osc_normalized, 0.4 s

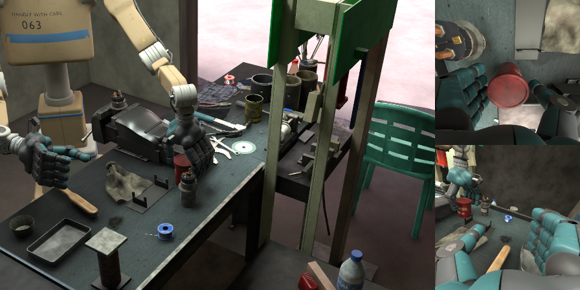R 679 70 178, 50 85 -15, 86 -47 21, 104, tips 0 -67 180, 43 63 184, 14 63 184, -14 63 184, -43 63 184. L 609 444 84, 0 1 -100, -71 -71 0, 93, tips 0 61 180, 43 -58 184, 14 -58 184, -14 -58 184, -43 -58 184. Camera 2074 192 1094, -82 21 -53, 23 97 2

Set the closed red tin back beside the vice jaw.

[0.000, 0.000, 0.000, 0.000, 0.000, 0.000, -0.34, 0.000, 0.000, 0.000, 0.000, 0.000, 0.000, 0.000, 0.000, 0.000, 0.000, 0.000, 0.000, 0.000, 0.000, 0.000, -0.002, 0.001, 0.060, 0.000, 0.000, 0.000, -0.20, 0.000, 0.000, 0.000, 0.000, 0.000, 0.000, 0.000, 0.000, 0.000, 0.000, 0.000, 0.000, 0.000, 0.000, 0.000]
